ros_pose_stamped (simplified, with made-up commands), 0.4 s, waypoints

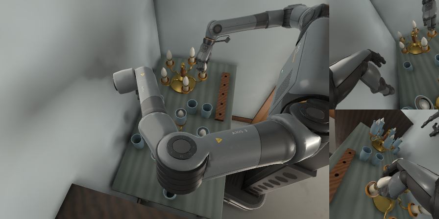R 469 -271 180, -1 0 -100, 15 99 0, 26, tips 16 24 123, 25 67 125, 6 66 124, -13 42 57. L 630 136 364, 0 -1 -100, -62 78 0, 76, tips 16 0 124, 28 -93 125, 6 -93 125, -13 -40 67. Base. Camera 252 499 1018, 30 -42 -86, -89 -46 -8
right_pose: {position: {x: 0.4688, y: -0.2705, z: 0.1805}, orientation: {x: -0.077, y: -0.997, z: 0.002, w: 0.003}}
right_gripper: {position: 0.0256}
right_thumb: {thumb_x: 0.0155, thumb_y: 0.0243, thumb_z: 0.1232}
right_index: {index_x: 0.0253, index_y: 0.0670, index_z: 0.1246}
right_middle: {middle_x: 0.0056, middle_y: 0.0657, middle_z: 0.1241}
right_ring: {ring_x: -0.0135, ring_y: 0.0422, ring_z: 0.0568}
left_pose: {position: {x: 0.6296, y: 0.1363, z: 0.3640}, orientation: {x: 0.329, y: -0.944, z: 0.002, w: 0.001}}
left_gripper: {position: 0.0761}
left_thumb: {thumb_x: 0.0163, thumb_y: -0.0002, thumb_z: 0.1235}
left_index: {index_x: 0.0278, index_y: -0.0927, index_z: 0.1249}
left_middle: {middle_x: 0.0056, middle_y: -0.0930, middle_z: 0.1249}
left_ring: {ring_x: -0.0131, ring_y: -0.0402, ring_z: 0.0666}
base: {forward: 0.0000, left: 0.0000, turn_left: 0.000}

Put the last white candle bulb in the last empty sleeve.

right_pose: {position: {x: 0.4677, y: -0.2690, z: 0.1780}, orientation: {x: -0.470, y: -0.883, z: -0.003, w: -0.001}}
right_gripper: {position: 0.0107}
right_thumb: {thumb_x: 0.0175, thumb_y: 0.0379, thumb_z: 0.1198}
right_index: {index_x: 0.0244, index_y: 0.0588, index_z: 0.1226}
right_middle: {middle_x: 0.0056, middle_y: 0.0607, middle_z: 0.1228}
right_ring: {ring_x: -0.0133, ring_y: 0.0415, ring_z: 0.0573}
left_pose: {position: {x: 0.6302, y: 0.1364, z: 0.3638}, orientation: {x: 0.329, y: -0.944, z: 0.002, w: 0.001}}
left_gripper: {position: 0.0759}
left_thumb: {thumb_x: 0.0165, thumb_y: -0.0003, thumb_z: 0.1235}
left_index: {index_x: 0.0278, index_y: -0.0924, index_z: 0.1248}
left_middle: {middle_x: 0.0056, middle_y: -0.0925, middle_z: 0.1249}
left_ring: {ring_x: -0.0133, ring_y: -0.0399, ring_z: 0.0662}
